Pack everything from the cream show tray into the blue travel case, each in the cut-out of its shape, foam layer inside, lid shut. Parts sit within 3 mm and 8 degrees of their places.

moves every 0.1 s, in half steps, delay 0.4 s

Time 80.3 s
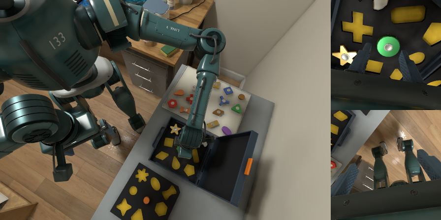C569 R448611268500600500412500453110e382570233 L522670272501600497486498401053e537594344

L521500589502466500500
L521500591502466502500
L523500589500464500500
L523502589500464500500
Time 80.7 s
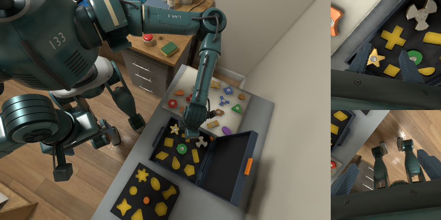C569 R448611268500600500412500453110e382570233 L527668290501600497513497401053e538592363

L521502589502464500500
L521502589502464500500
L520508576500470500500
L514520556500478500500
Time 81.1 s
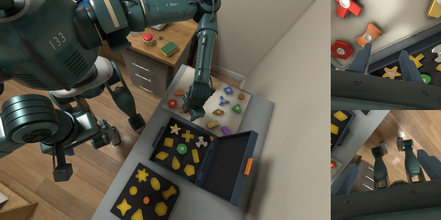C569 R448611268500600500412500453110e382570233 L532668310501600497539497408053e535589383

L507520532500486500500
L504510511
hold
hold
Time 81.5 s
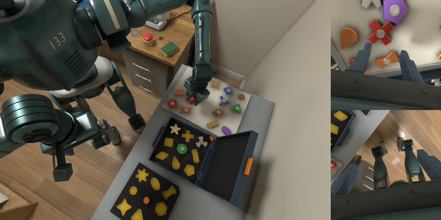C569 R448611268500600500412500453110e382570233 L537669329502600498561497421053e528585400

L500500500
hold
hold
L500502500
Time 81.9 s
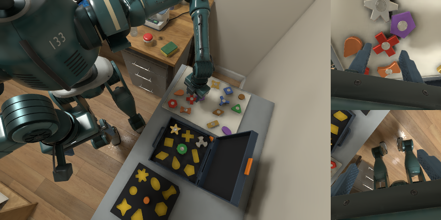C569 R448611268500600500412500453110e382570233 L538672333502600498566497425053e526584402

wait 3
L500518500
L500536500
L500536500
L500526500
L500514500
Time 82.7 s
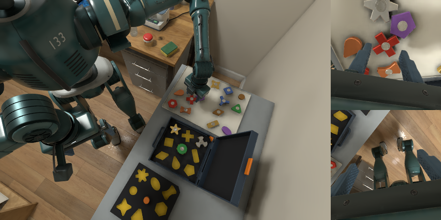C569 R448611268500600500412500453110e382570233 L538672333502600498566497425053e526584402

hold
hold
L500500500
L500500500502500500460
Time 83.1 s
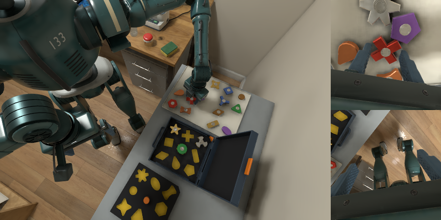C569 R448611268500600500412500453110e382570233 L538679333502600498566497425053e528585399

L500500500502500500460
L500500498500500500460
L500500500500500500490
L500494500500500500490
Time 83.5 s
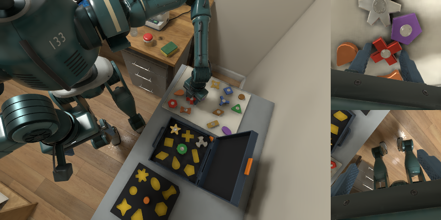C569 R448611268500600500412500453110e382570233 L538679333502600498566497425052e528585399

L501468496500500500490
L499442487
L491442457500502500500
L488458424
